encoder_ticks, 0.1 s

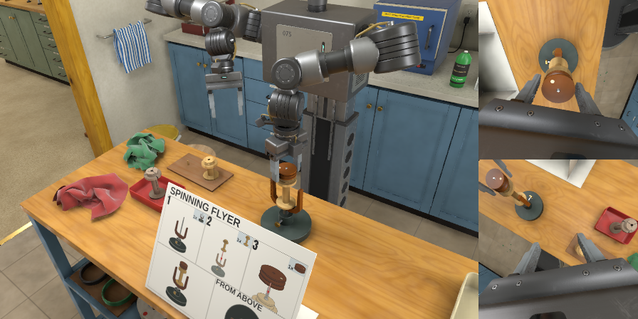R joints 116 22 -95 123 -67 1 -28, 478 -55 1160, 31 29 -91, 69 -72 0, 72. L joints 114 24 -115 102 -71 18 60, 532 198 1075, 0 0 -100, -96 27 0, 66. Torso joints 799. Camera 1250 666 1736, -61 -54 -58, -63 77 -6
3373,2295,963,3453,1283,2060,1726,72,3346,2325,736,3203,1238,2257,2730,66,799

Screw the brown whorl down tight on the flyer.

3374,2295,963,3453,1283,2060,1726,72,3351,2325,730,3205,1243,2260,3090,66,799
